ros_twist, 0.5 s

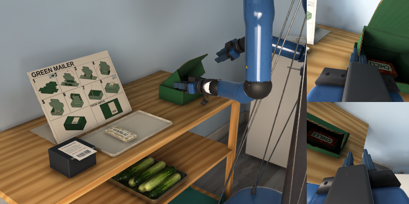R 418 -154 185, 83 -2 -56, 33 -80 51, 32. L 487 105 95, 99 4 -16, 4 -100 4, 6. Base. Camera -524 1486 731, 59 -70 -39, -77 -64 0

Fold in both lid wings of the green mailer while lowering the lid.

right_twist: {linear: {x: 0.085, y: 0.107, z: 0.113}, angular: {x: -0.89, y: 0.53, z: 0.78}}
right_gripper: {position: 0.069}
left_twist: {linear: {x: 0.000, y: 0.000, z: 0.000}, angular: {x: 0.00, y: 0.00, z: 0.00}}
left_gripper: {position: 0.000}
cmd_vel: {linear: {x: 0.000, y: 0.000}, angular: {z: 0.000}}
